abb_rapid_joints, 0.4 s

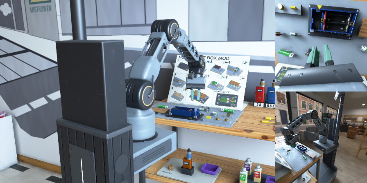R joints -3 36 89 -8 74 -20, 508 -3 926, -32 -16 -94, -44 90 0, 18. Torso joints 468. Base. Camera -756 -711 1281, 74 64 -21, 65 -76 -3
MoveAbsJ [-2.9,35.7,89.4,-8.4,74.2,-19.5], vmax, fine, tool0;
g_MoveTo 17.9;
Set_torso [468.4];
Set_base [0.0,0.0,0.0];

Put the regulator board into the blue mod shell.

MoveAbsJ [-8.0,39.5,85.0,-26.8,72.6,-49.0], vmax, fine, tool0;
